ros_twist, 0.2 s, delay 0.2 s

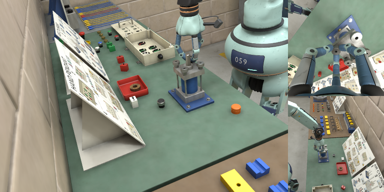R 395 -55 147, 0 0 -100, 100 -6 0, 18, tips 0 -17 146, 15 8 146, -15 10 146. Base. Camera 1046 455 546, -52 -65 -55, -71 69 -15

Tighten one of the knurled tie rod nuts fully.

twist: {linear: {x: 0.000, y: -0.001, z: -0.004}, angular: {x: 0.00, y: 0.00, z: 1.53}}
gripper: {position: 0.026}
thumb: {thumb_x: 0.000, thumb_y: -0.020, thumb_z: 0.001}
index: {index_x: 0.015, index_y: 0.011, index_z: 0.001}
middle: {middle_x: -0.017, middle_y: 0.008, middle_z: 0.001}
cmd_vel: {linear: {x: 0.000, y: 0.000}, angular: {z: 0.00}}
